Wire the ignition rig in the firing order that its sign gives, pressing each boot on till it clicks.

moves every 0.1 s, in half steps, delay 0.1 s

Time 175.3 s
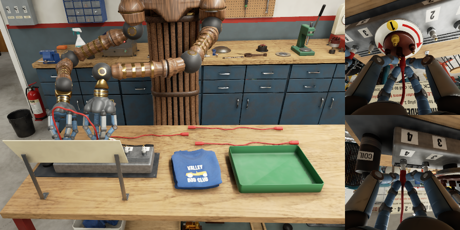C531 R368664476511561422578446469022t500474679i526500679m506515681r489493678e333617636 L414655464490588454586531541020t500526679i529502681m506486676r487507676e519595540

hold
Rm496487494r508508496 Lm496511494r511496494
Rm498496498r503503499 Lm498504498r504498498
Ri501500500m500501500r499500500 Li501500500m500499500r499500500
Rt500498500i502500500 Lt500502500i502500500m500498500
Rt500497500i503500500m499502500r498501500 Lt500503500i503500500m500498500r498499500
Rt500497500i503500500m499502499r497501500 Lt500503500i503500500m500498500r498499500
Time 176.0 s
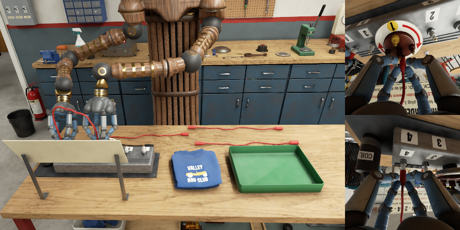C531 R368663476511562422578446468024t500473679i527500679m506517681r487492679e333617636 L414655464490589455586531541023t500527679i531502681m506485676r485507676e519595540

Rt500494500i506500500m498507499r492502500 Lt500505500i505500500m498492501r491498501
Rt500494500i506500500m497513499r482505500 Lt500503500i502499499m496485502r484495502
Rt500497500i503500500m496513499r484506500 Lt500501500i499499499m495486502r485494502
Rt500501500i499500500m497508499r490505500 Li497499499m496492502r492496502
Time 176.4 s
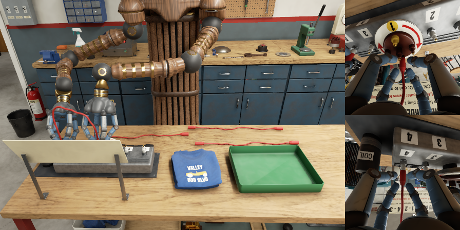C531 R368663476511562422578446468039t500467679i533500679m503526680r476496678e333617636 L414655464490588454586531541038t500532679i534501680m503474677r474504677e519595540

Rt500503500m498503499 Lr498498501
Rt500502500
Rm499500500
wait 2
R499494522t500505500i495500500m500495500r504501500 L504484516t500495499i494500499m500505500r505499500
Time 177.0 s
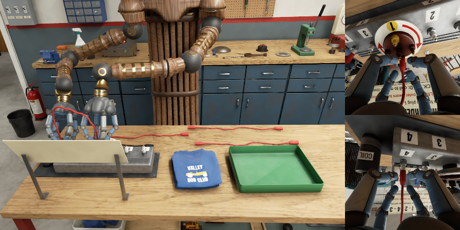C531 R368663476511561422578446468042t500469679i531500679m500531679r469499678e333617636 L414655464490588454586531541042t500531679i532500679m500469679r469501679e519595540

R497488543501500502500 L510468529
R498480565502498503500r504500500 L519452542501502497500t500496499i494500498m500505498r505500498
R503478574506494506500t500508496i488500494m500488494r511500495 L533446550504506495500t500486493i478500489m500521489r521500489
R513480566511488512500t500501500i499500500m500499500r501500500e480440498 L556454553508512491500t500497499i495500498m500506498r506500498e537484488
